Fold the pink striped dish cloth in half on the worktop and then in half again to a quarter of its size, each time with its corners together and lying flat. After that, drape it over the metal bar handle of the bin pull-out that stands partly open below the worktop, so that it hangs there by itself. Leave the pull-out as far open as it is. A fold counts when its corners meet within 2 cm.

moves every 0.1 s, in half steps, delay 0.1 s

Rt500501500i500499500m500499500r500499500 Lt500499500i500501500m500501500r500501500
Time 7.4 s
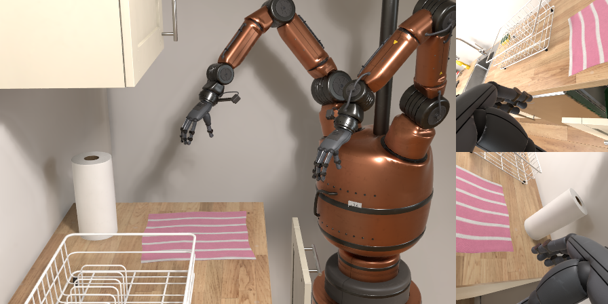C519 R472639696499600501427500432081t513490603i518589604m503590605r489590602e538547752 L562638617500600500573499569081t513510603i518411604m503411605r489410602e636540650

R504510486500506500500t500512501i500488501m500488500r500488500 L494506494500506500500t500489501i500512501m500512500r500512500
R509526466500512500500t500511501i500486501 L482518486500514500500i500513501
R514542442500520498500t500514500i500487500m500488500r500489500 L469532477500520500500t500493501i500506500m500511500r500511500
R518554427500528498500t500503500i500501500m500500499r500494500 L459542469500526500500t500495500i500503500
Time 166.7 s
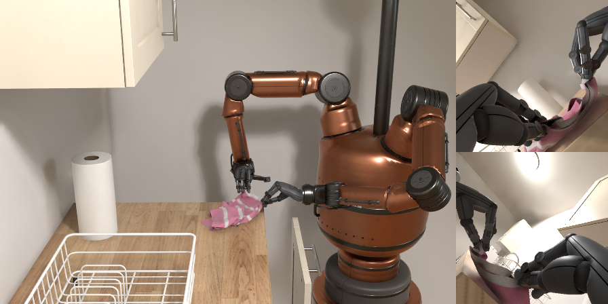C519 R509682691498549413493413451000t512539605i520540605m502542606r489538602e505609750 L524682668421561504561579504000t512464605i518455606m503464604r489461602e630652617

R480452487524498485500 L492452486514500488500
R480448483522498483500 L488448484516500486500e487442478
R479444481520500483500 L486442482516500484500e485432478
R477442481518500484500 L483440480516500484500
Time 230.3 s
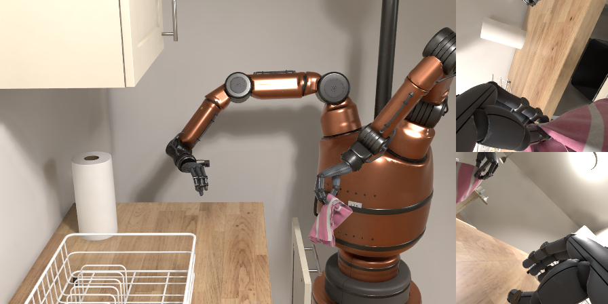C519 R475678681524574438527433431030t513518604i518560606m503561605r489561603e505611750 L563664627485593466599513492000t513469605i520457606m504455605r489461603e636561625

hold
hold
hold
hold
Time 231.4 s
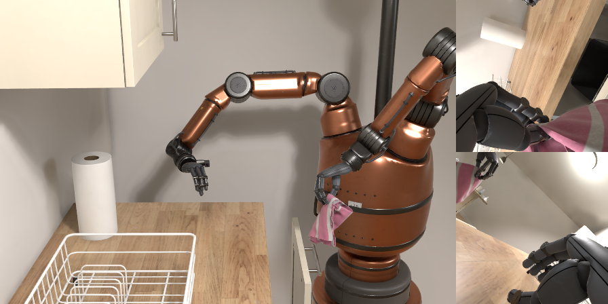C519 R475678681524574438527433431030t513518604i518560606m503561605r489561603e505611750 L563664627485593466599513492000t513469605i520457606m504455605r489461603e636561625

L498514512514520500500
L500518514516524502500
L500518514516524502500
L498516514516524502500
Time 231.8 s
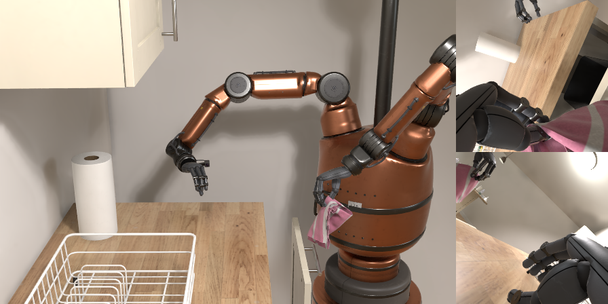C519 R475678681524574438527433431030t513518604i518560606m503561605r489561603e505611750 L563667629482595475597514482000t513469605i520457606m504455605r489461603e640565621

L498516514516526502500
L498516514514524500500
L500516510512520500500
L500510508508512502500
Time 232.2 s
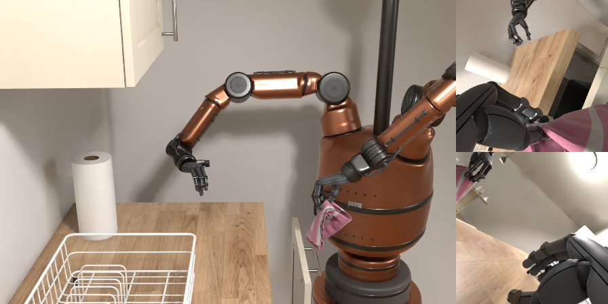C519 R475678681524574438527433431030t513518604i518560606m503561605r489561603e505611750 L562671633478597490592517466000t513469605i521457606m503455605r489461603e646575615

hold
L500498500502502500500
hold
L500500500500500500500
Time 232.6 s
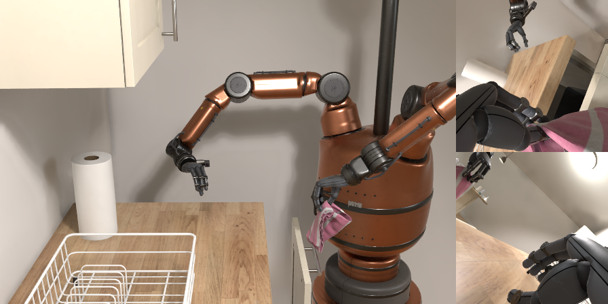C519 R475678681524574438527433431030t513518604i518560606m503561605r489561603e505611750 L562672634477597495590519461000t513468605i521457606m503455605r489461603e649579612

hold
hold
hold
hold
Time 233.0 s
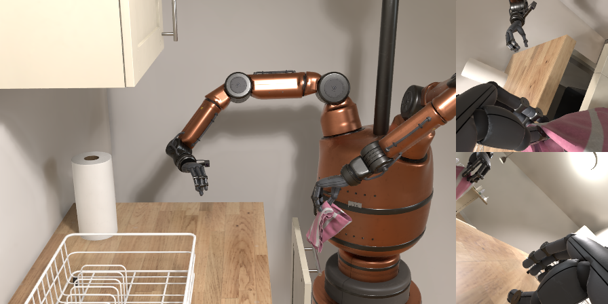C519 R475678681524574438527433431030t513518604i518560606m503561605r489561603e505611750 L562672634477597495590519461000t513468605i521457606m503455605r489461603e649580612

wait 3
L498498502494488502500
L494496504486474504500
L494496504484468504500
L494498502484468504500
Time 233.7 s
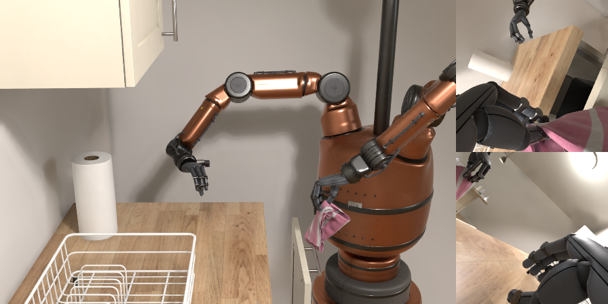C519 R475678681524574438527433431030t513518604i518560606m503561605r489561603e505611750 L561672634476596488593519469000t513468605i521457606m503455605r489461603e644575614

L492508502480474505500
L492518504480482505500
L492524506484498502500
L490526508488516498500
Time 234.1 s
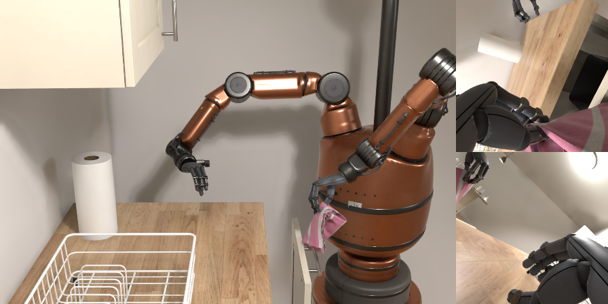C519 R475678681524574438527433431030t513518604i518560606m503561605r489561603e505611750 L559674634477592470597520485000t513468605i521457606m503455605r489461603e632572617

L490522508494528494500
L492516506498534492500
L494512504500534492500
L492508506502534490500
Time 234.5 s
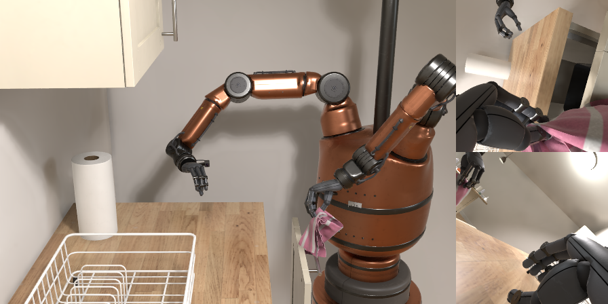C519 R475678681524574438527433431030t513518604i518560606m503561605r489561603e505611750 L557679635474592471592515464000t513468605i521457606m503455605r489461603e630576616

L492506504502536490500
L494506504502536490500
L494506504502534490500
L494504502502530492500
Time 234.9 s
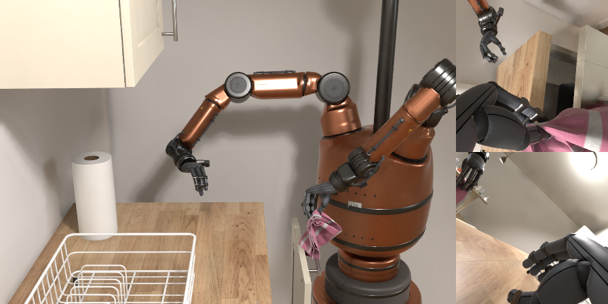C519 R475678681524574438527433431030t513518604i518560606m503561605r489561603e505611750 L556680637474594479580509441000t513468605i521457606m503455605r489461603e632578614

L496502502502518494500
L500500502500506498500
L500498502
hold
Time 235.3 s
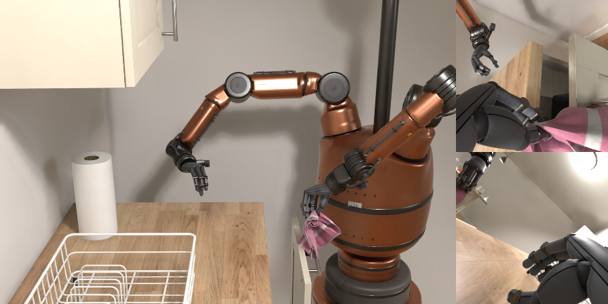C519 R475678681524574438527433431030t513518604i518560606m503561605r489561603e505611750 L555681637475595482573506432000t513468605i521457606m503455605r489461603e634582612

hold
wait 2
L506498502500502500500
L514498500500506498500
L516496500500506496500
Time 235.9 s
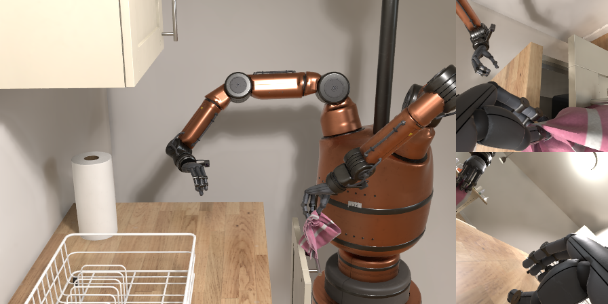C519 R475678681524574438527433431030t513518604i518560606m503561605r489561603e505611750 L556681637475595483573506431000t513468605i521457606m503455605r489461603e635582612

L516496500500506498500
L516496500500506498500
L514496500500504498500
L508498500
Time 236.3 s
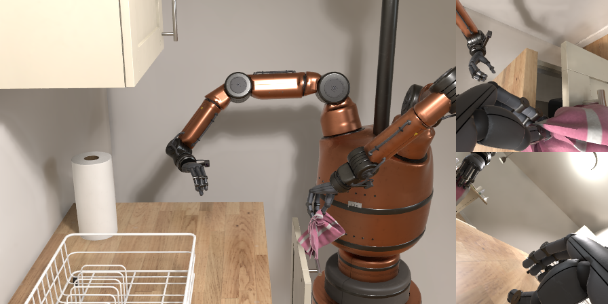C519 R475678681524574438527433431030t513518604i518560606m503561605r489561603e505611750 L559680637476596484570505429000t513468605i521457606m503455605r489461603e638582611

L502498500500502500500
hold
hold
L502500500
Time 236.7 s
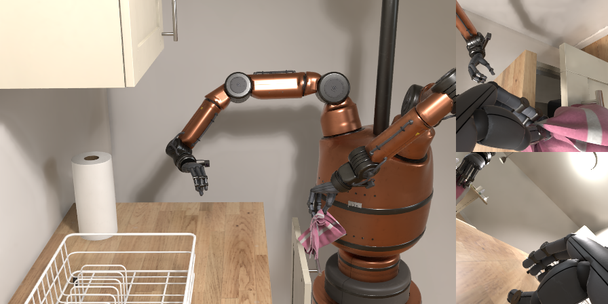C519 R475678681524574438527433431030t513518604i518560606m503561605r489561603e505611750 L560680637476596484569505428000t513468605i521457606m503455605r489461603e639582611

hold
hold
L508500498
L514502498
L516502496
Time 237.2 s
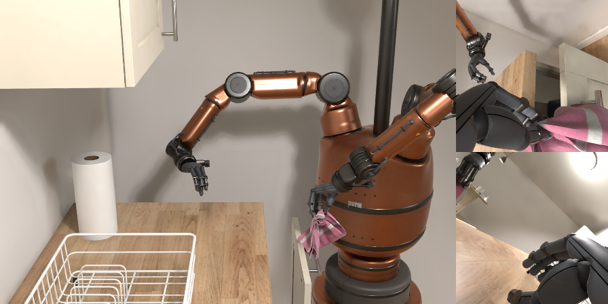C519 R475678681524574438527433431030t513518604i518560606m503561605r489561603e505611750 L561680637476596484569505428000t513468605i521457606m503455605r489461603e640583611

L516500496
L510500498
hold
hold
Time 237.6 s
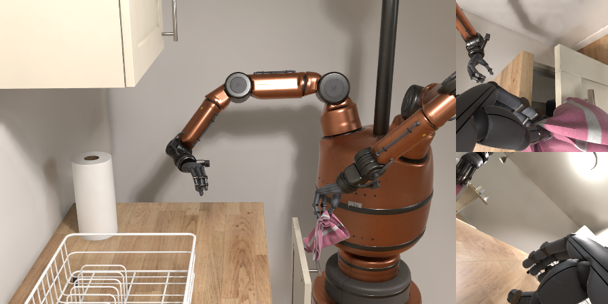C519 R475678681524574438527433431030t513518604i518560606m503561605r489561603e505611750 L564680636476596484569505428000t513468605i521457606m503455605r489461603e643583611

hold
hold
hold
hold
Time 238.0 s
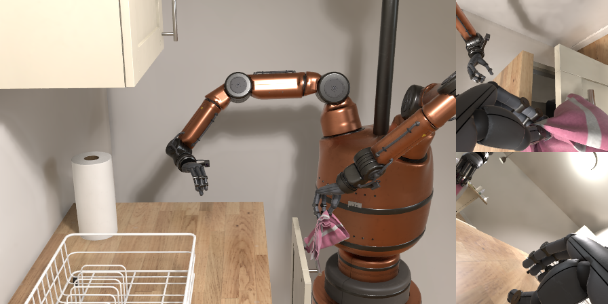C519 R475678681524574438527433431030t513518604i518560606m503561605r489561603e505611750 L563680636476596484569505428000t513468605i521457606m503455605r489461603e643583611

hold
hold
hold
hold
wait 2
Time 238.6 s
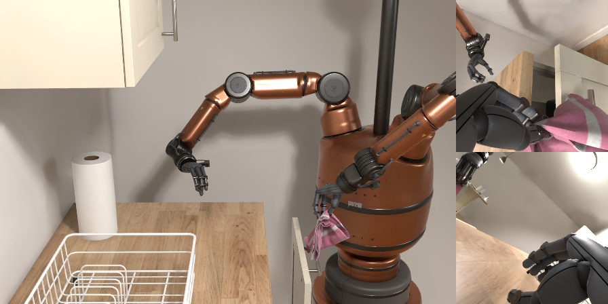C519 R475678681524574438527433431030t513518604i518560606m503561605r489561603e505611750 L563680636476596484569505428000t513468605i521457606m503455605r489461603e643583611

hold
hold
hold
L496508500500504498500
L490514500500508496500
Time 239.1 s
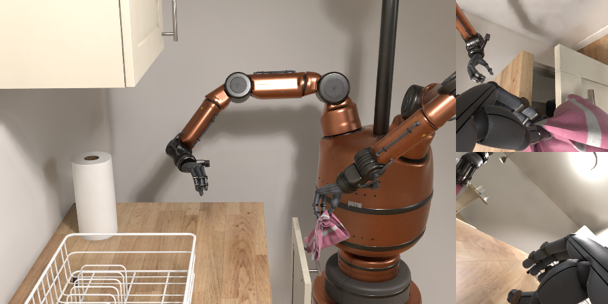C519 R475678681524574438527433431030t513518604i518560606m503561605r489561603e505611750 L563680636476596484569505428000t513468605i521457606m503455605r489461603e643583611

L484512500500508496500
L480508503500506498500
L480504503500504498500
L480502503
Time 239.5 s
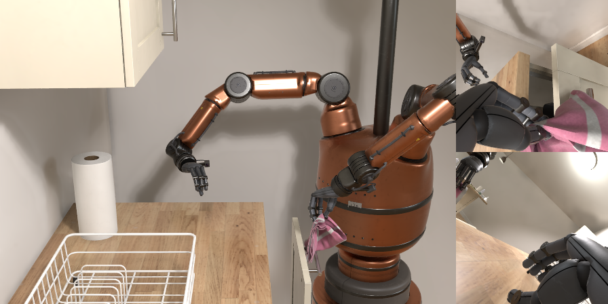C519 R475678681524574438527433431030t513518604i518560606m503561605r489561603e505611750 L560683636478596485565503424000t513468605i521457606m503455605r489461603e639586610

L488500500
hold
hold
hold
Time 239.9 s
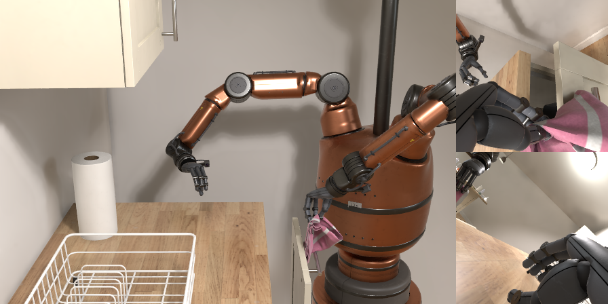C519 R475678681524574438527433431030t513518604i518560606m503561605r489561603e505611750 L558683636478597485564503424000t513468605i521457606m503455605r489461603e637587610

L500500500
hold
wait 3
L502508498502496502500
L504516494504492504500
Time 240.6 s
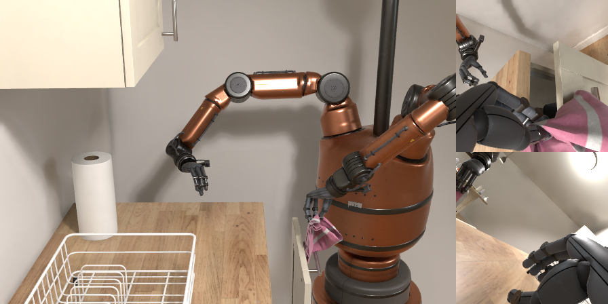C519 R475678681524574438527433431030t513518604i518560606m503561605r489561603e505611750 L558683636478596485564503424000t513468605i521457606m503455605r489461603e637587610

L504520492504492504500
L504518492506490504500
L502518492506488502500
L502518492506488502500
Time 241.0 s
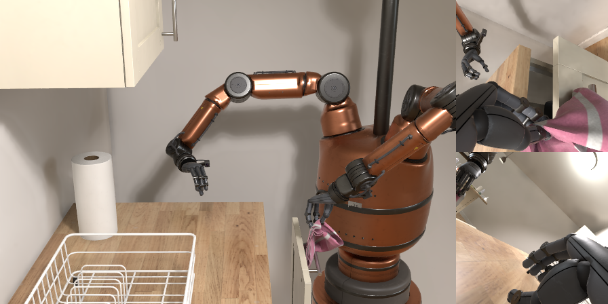C519 R475678681524574438527433431030t513518604i518560606m503561605r489561603e505611750 L558687635477596487569507428000t513468605i521457606m503455605r489461603e639592608

L502518492506488502500
L502518492506488504500
L500510496504492502500
L500502500
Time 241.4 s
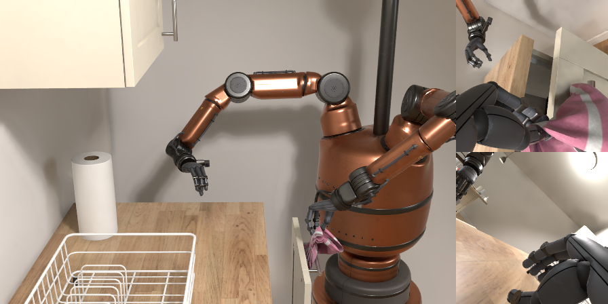C519 R475678681524574438527433431030t513518604i518560606m503561605r489561603e505611750 L558691633476597490575512435000t513468605i521457606m503455605r489461603e641597607

hold
hold
hold
hold
L500510494502494502500
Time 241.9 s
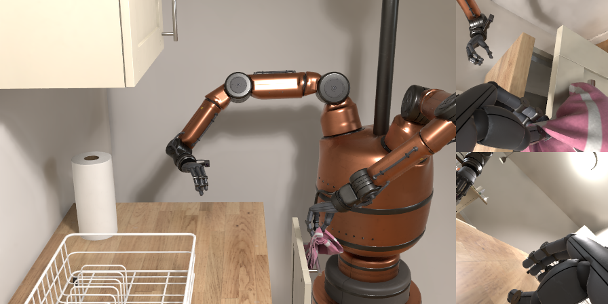C519 R475678681524574438527433431030t513518604i518560606m503561605r489561603e505611750 L558692633476597490576512436000t513468605i521457606m503455605r489461603e641597607

L500520488506486502500
L500524484508482502500
L500522486506482502500
L500522488506482502500
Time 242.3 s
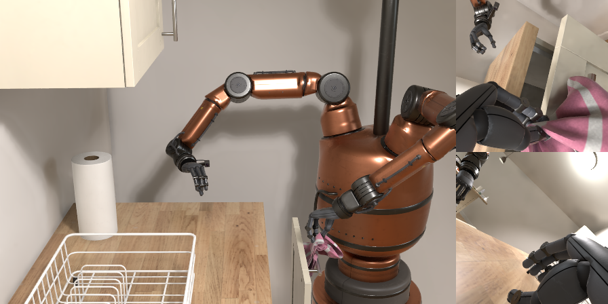C519 R475678681524574438527433431030t513518604i518560606m503561605r489561603e505611750 L558696631476597492582516445000t513468605i521457606m503455605r489461603e643602606

L502522490506482502500
L504522490508480502500
L504520490508482502500
L502512494504488502500
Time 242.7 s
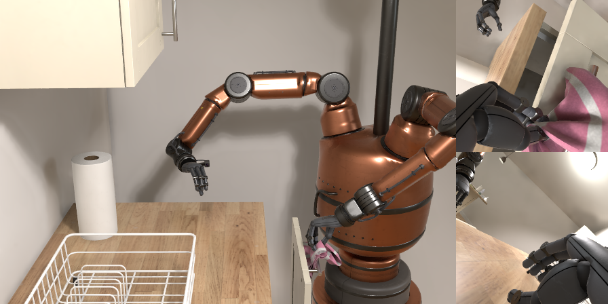C519 R475678681524574438527433431030t513518604i518560606m503561605r489561603e505611750 L558701628476597494589519458000t513468605i521457606m503455605r489461603e644607605

hold
hold
hold
hold
L508502498502494504500
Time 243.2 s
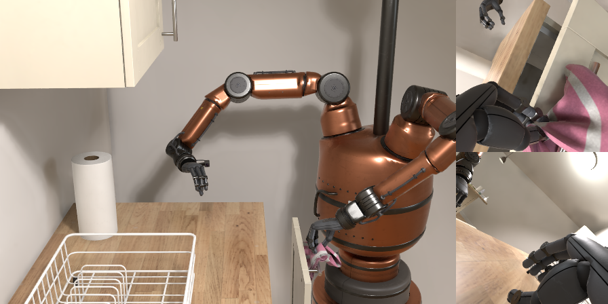C519 R475678681524574438527433431030t513518604i518560606m503561605r489561603e505611750 L558702628476597494590520461000t513468605i521457606m503455605r489461603e645608605

L518508496506488508500
L522510495508484510500
L520510495506484510500
L520512495506486510500
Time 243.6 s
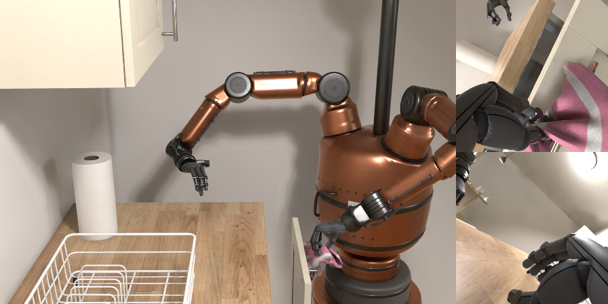C519 R475678681524574438527433431030t513518604i518560606m503561605r489561603e505611750 L561703627472596495592526469000t512468605i521457606m503455605r489461603e652614605

L518514496506486510500e556552513
L518516498506486510500e552556517
L516514498504486510500e546546517
L510508498502492506500
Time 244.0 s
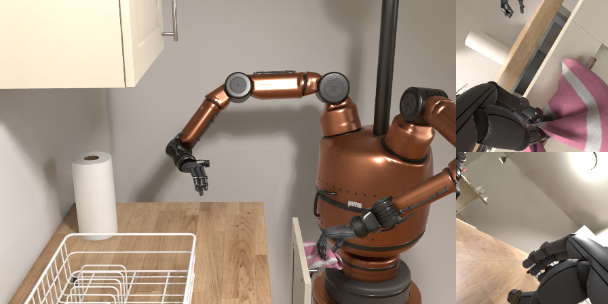C519 R475678681524574438527433431030t513518604i518560606m503561605r489561603e505611750 L565706626465594497592533481000t512468605i521457606m503455605r489461603e663624608

L502502500502496502500
L500500500
hold
hold
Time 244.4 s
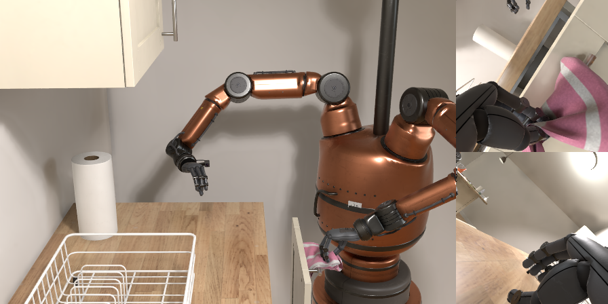C519 R475678681524574438527433431030t513518604i518560606m503561605r489561603e505611750 L566707626463593496592536485000t512468605i521457606m503455605r489461603e666627609

hold
L500502500t502484493i496509496m500503498r500498500
L502502500t501498498i498498500m500494500r499488501
L504502500t501514500i499483501m500487500r498477501
L506500500t502519500i500479500m500483500r500477500
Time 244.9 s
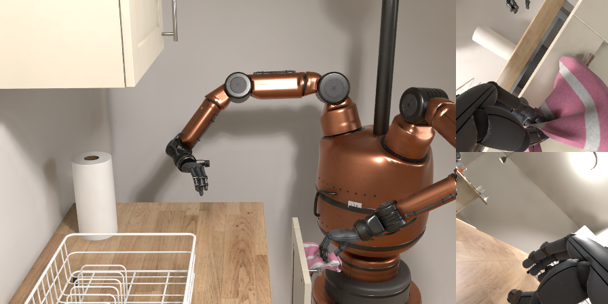C519 R475678681524574438527433431030t513518604i518560606m503561605r489561603e505611750 L566708626463593496592536485001t511468605i519456606m503453605r489458603e666628609

L506498500t501519500i499480499m500485500
L506496502t500510500i499490499r502492499
L506496502r501497499
L508496500t500501500m500499500
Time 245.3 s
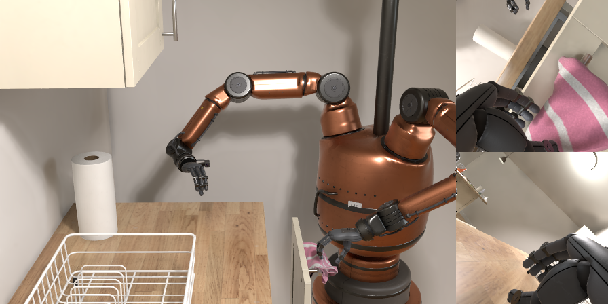C519 R475678681524574438527433431030t513518604i518560606m503561605r489561603e505611750 L567707626463593497592536485039t513487605i518434605m503435605r489435603e667628609

L508496498
L506494500
hold
L502498500
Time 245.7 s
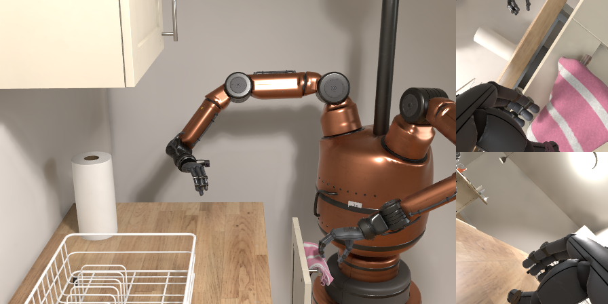C519 R475678681524574438527433431030t513518604i518560606m503561605r489561603e505611750 L569706626463593496592536485040t513487605i518434606m503434605r489434602e669627610

L502498500
hold
hold
hold
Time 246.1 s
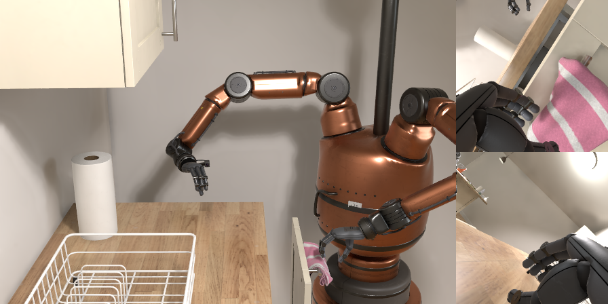C519 R475678681524574438527433431030t513518604i518560606m503561605r489561603e505611750 L569706626463593496592536485040t513487604i518434606m503434605r489434602e669626610

hold
hold
hold
hold
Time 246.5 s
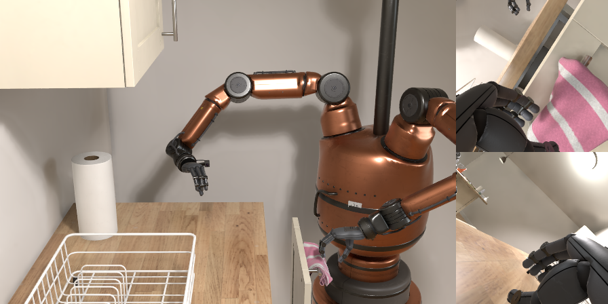C519 R475678681524574438527433431030t513518604i518560606m503561605r489561603e505611750 L569706626463593496592536485040t513487604i518434606m503434605r489434602e669627610

hold
hold
L508478502
L516456500
L522440491500502496500
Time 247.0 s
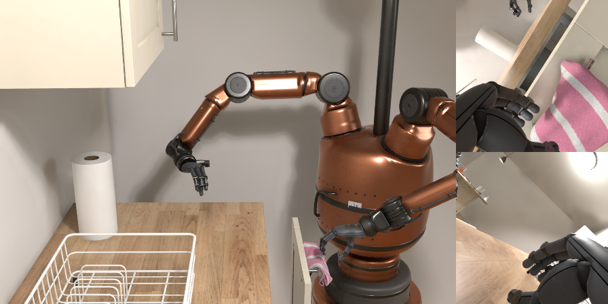C519 R475678681524574438527433431030t513518604i518560606m503561605r489561603e505611750 L570703626463593497592536485040t513487604i518434606m503434605r489434602e670625610

L524432481500502490500
L525422467500502482500
L527420457501502476500
L523432461501502478500
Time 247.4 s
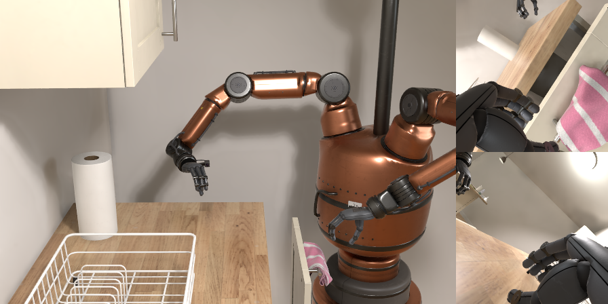C519 R475678681524574438527433431030t513518604i518560606m503561605r489561603e505611750 L576688620472596497595527484040t513487604i518434606m503434605r489434602e670604609

L515450472502502482500
L510472484
hold
hold
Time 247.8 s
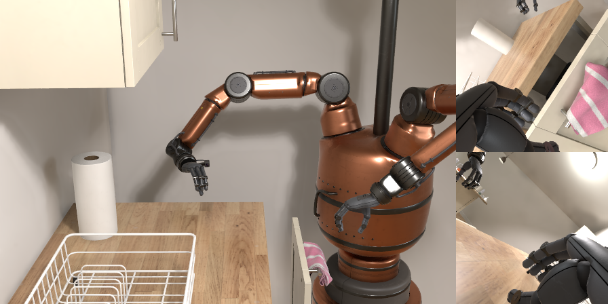C519 R475678681524574438527433431030t513518604i518560606m503561605r489561603e505611750 L579679615483598498597517483040t513487604i518434606m503434605r489434602e667586612

hold
hold
hold
hold
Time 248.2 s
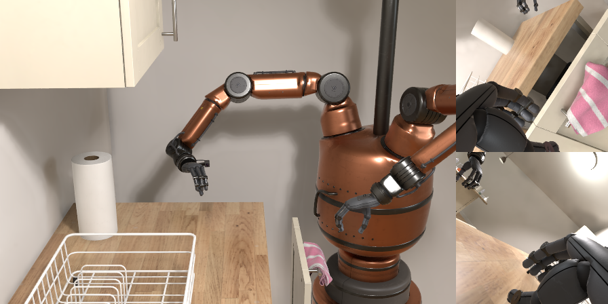C519 R475678681524574438527433431030t513518604i518560606m503561605r489561603e505611750 L579679615482598498597517483040t513487604i518434606m503434605r489434602e668587613

hold
hold
hold
hold
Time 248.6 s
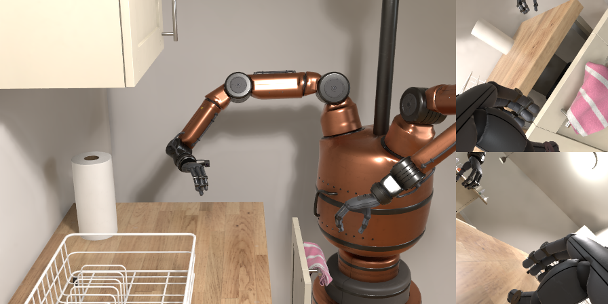C519 R475678681524574438527433431030t513518604i518560606m503561605r489561603e505611750 L579679615482598498597517483040t513487604i518434606m503434605r489434602e668587613

done
